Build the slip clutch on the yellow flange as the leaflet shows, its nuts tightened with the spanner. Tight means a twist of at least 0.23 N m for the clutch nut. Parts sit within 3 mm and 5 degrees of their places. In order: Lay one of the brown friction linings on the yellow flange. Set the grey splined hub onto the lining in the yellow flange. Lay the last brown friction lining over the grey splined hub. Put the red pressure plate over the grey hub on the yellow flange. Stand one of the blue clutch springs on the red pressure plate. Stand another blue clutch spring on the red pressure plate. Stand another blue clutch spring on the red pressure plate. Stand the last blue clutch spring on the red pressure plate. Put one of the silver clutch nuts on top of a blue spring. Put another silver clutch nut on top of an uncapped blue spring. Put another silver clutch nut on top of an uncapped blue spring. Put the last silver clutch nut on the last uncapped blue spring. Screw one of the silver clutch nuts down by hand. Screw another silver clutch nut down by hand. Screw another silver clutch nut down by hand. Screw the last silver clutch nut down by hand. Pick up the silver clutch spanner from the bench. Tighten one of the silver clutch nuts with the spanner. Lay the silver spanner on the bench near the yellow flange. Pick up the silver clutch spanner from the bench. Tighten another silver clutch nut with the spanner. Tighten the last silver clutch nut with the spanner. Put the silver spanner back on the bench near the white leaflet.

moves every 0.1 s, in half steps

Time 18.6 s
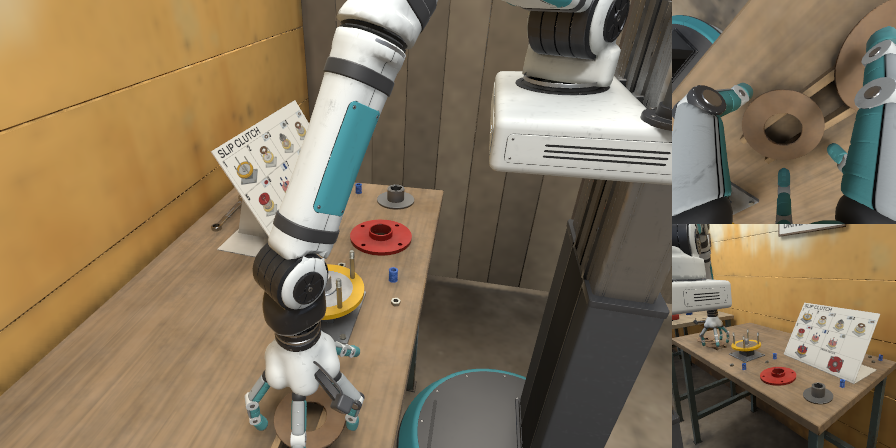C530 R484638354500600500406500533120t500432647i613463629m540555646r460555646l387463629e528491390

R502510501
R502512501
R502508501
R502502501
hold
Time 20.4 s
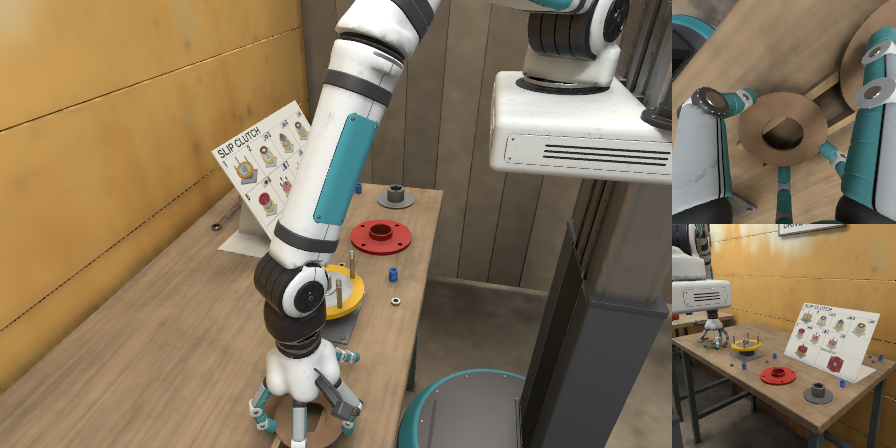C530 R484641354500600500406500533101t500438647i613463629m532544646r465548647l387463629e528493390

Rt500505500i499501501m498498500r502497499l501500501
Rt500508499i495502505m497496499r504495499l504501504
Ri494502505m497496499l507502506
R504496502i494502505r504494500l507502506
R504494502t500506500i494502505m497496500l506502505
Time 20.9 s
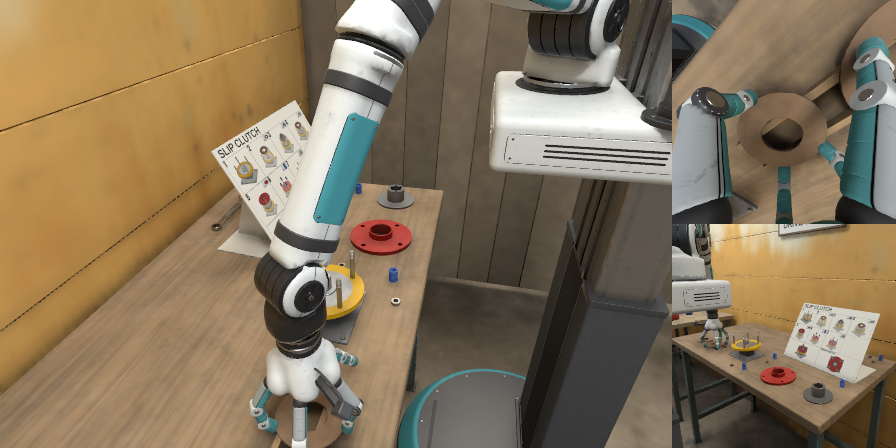C530 R484641354500600500406500533098t500440646i606465635m531543646r466547647l393465635e528493390

R502488501i494502505l506502505
R502484501i494502504l505502504
R502480501i494502504
R503474504r503495499l501500500
R503464504i495502503
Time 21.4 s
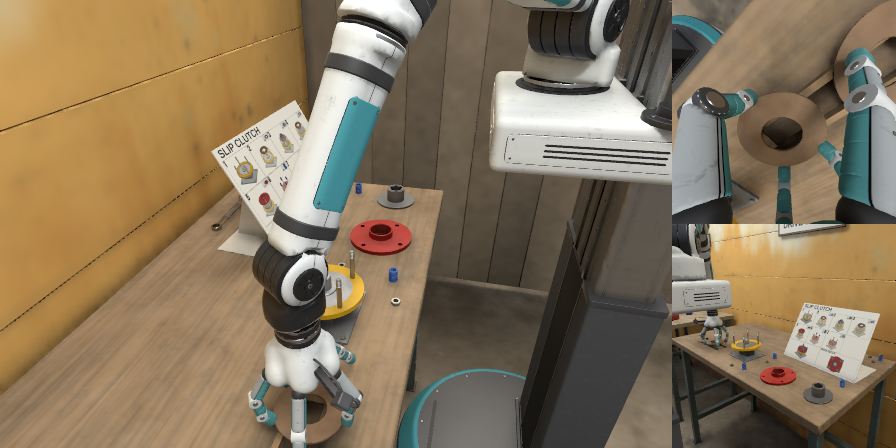C530 R484636354500600500406500533098t500440647i599468640m531543647r466547647l399467639e529490390

R503456504500502500500l501500501
R502444513500506500500i496501502l504502503
R505434525500510500500i497501502
R505426541500512500500r503494500l499500500
R507424558500512500500
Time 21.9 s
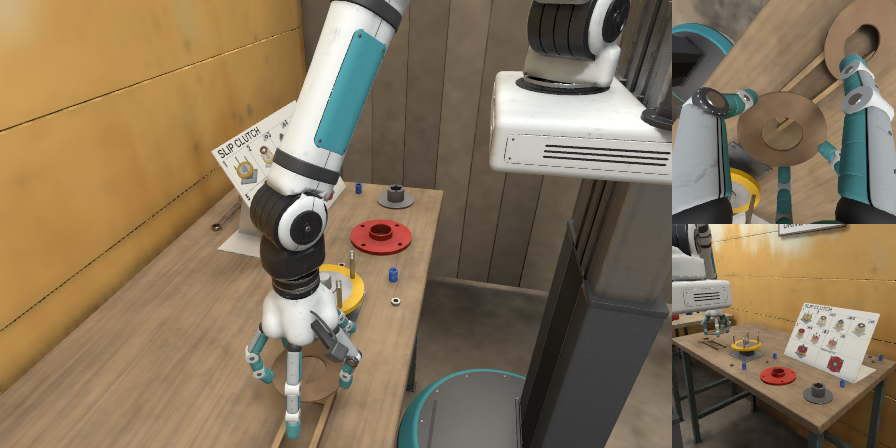C530 R484619361500600500408500540098t500440647i594469643m531543647r466547646l404469642e532476396

R507430572500514500500
R508440582500514500500
R509452589501516498500
R510460592501516498500
R509472596502516501500
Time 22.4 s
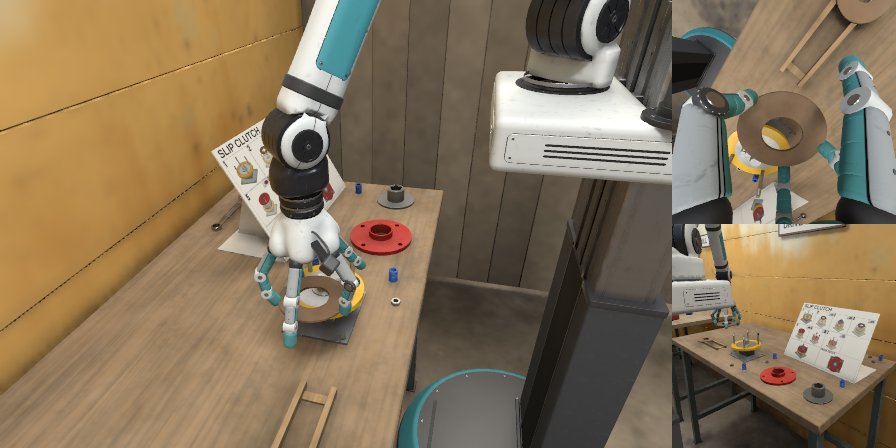C530 R485606384500600499415500553098t500440647i594470643m531543647r466547647l399468640e536460411

R510480599502514501500
R510490599501514498500
R509500596501514498500
R508508586502512501500
R507514572502510501500
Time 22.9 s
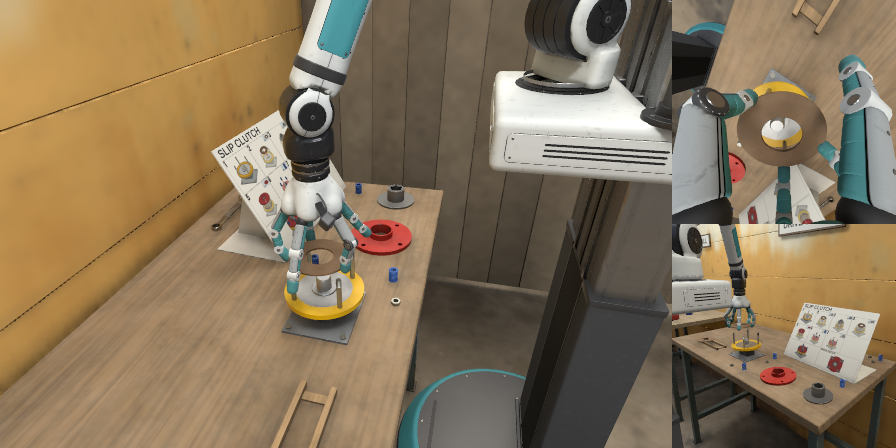C530 R487606409500600500422500563098t500440647i594470643m531543647r466547647l399468640e536455424

R506520551
R505522532500504500500
R505514516
hold
R504498502502500501500
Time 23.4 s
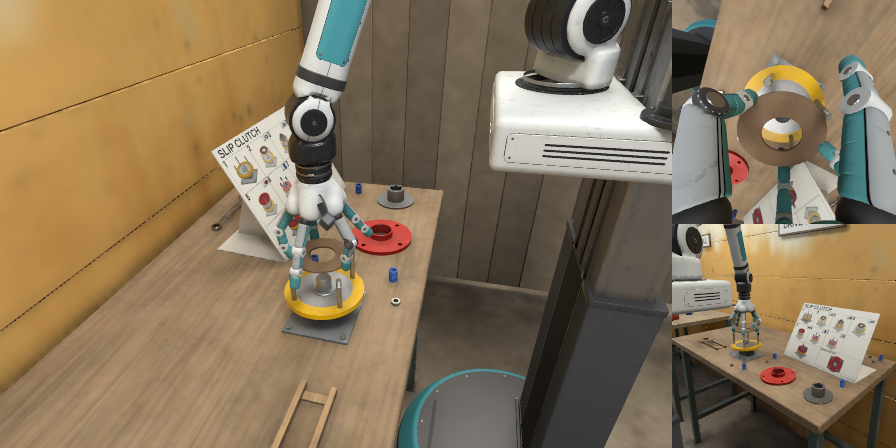C530 R488610415500600500424500565098t500440647i594470643m531543647r466547647l399468640e533457427

hold
hold
R501512503
R500528504
R501540503
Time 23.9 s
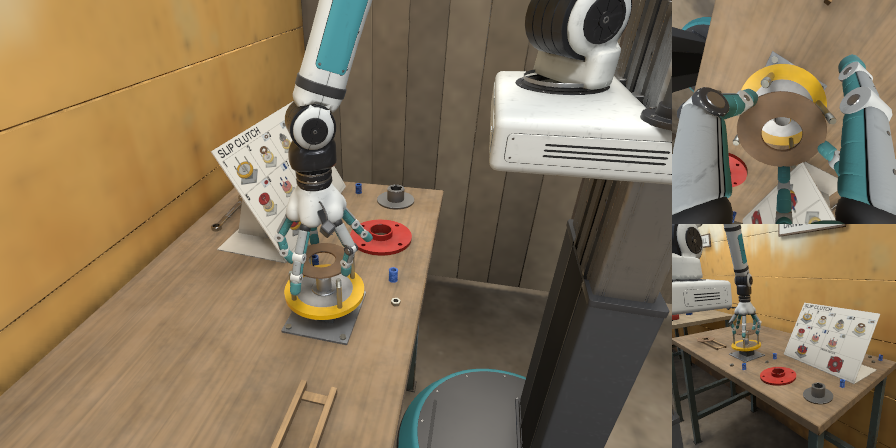C530 R487614416500600500424500565098t500440647i594470643m531543647r466547647l399468640e531459427

R502546501
R504548502
R504546502
R504536502
R502524501
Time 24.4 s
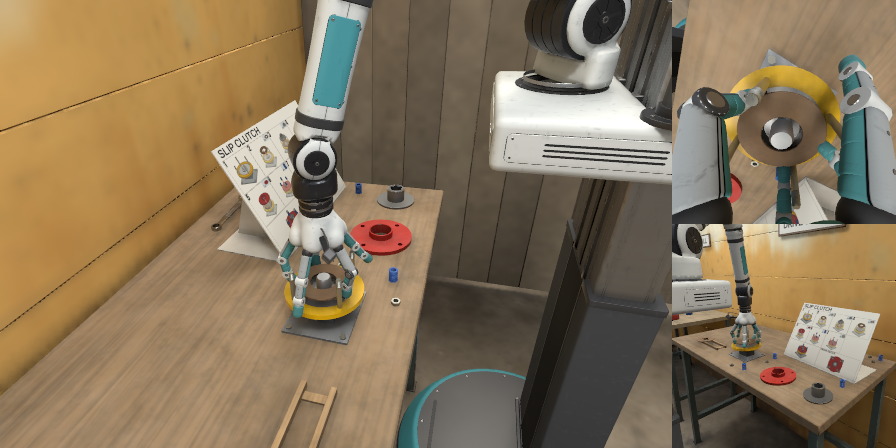C530 R487626416500600500424500565098t500440647i594470643m531543647r466547647l399468639e524468425

R504512502
R502502501
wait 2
R502500501t500503500m499498500r502497500l499499499
R502502501t500501500m500500501r500500501l501500500
Rt500499500m500501500r500501500l501500500
Rm501501500r500501500
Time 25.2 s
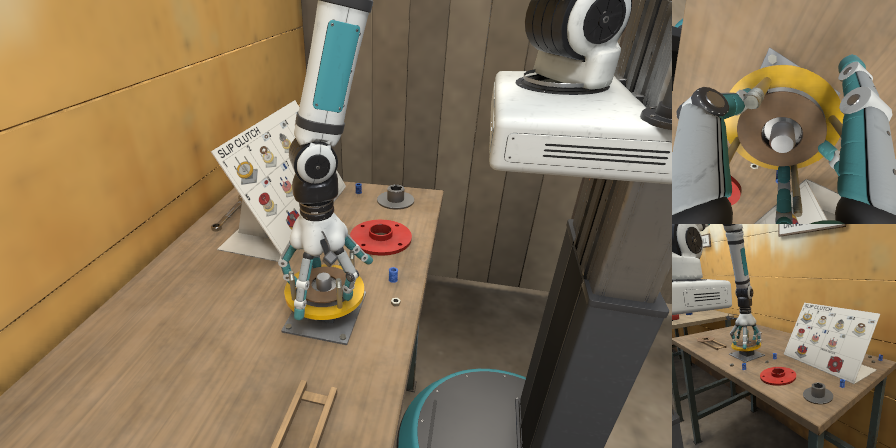C530 R488627416500600500424500565100t500439647i594470643m532544647r466548647l399468639e523469425

Rt500499500r499501500
Rt500499500m501501500r499501500l499499499
R500500500t500495500i501500499m503505500r497504500l498499499
Rt500493500i510497494m508511500r496505500l492496493
R500498500t500495500i513496491l493497494
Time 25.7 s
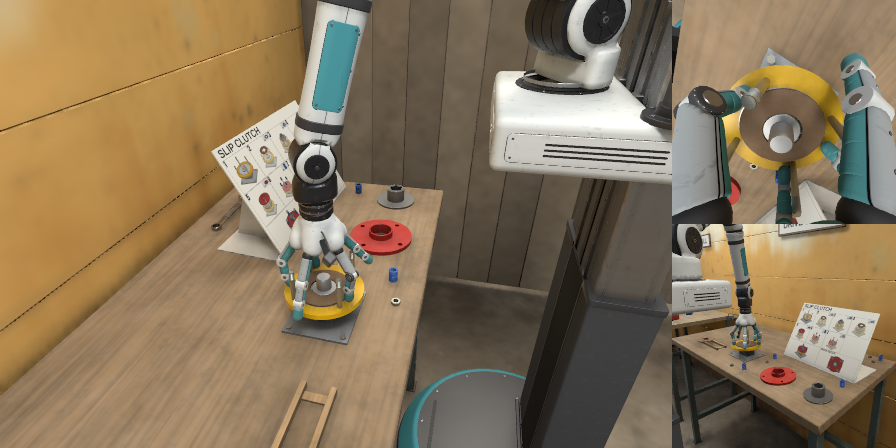C530 R487627416500600500424500565112t500433647i598468641m536550647r463552647l395466637e523470425

Rt500499500i513496491m506508499l490495491
Ri509497493l493497494
Ri508497493m500500499
R504496502t500504500m499498500r500500499l498500498
R504482502t500507500i503499497m497495500r502497499
